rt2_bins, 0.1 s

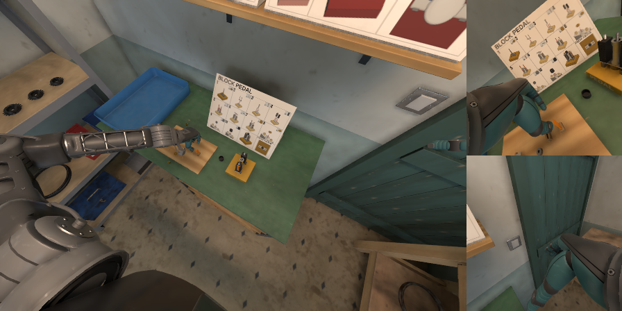R 539 -258 542, 49 29 -82, 50 -87 0, 96, tips 15 -12 123, 21 106 124, 4 106 125, -13 107 122. L 447 385 114, 0 0 -100, -100 4 0, 15, tips 15 -26 124, 15 -68 126, 6 -43 74, -10 -41 66. Base. Head 31 64. Camera 213 32 776, 38 22 -90, 51 -86 0

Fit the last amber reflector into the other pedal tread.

0 128 128 128 128 128 128 0 128 128 128 128 128 128 128 128 128 128 128 128 128 128 126 127 128 129 215 128 128 128 128 128 128 128 128 128 128 128 128 128 128 128 128 128
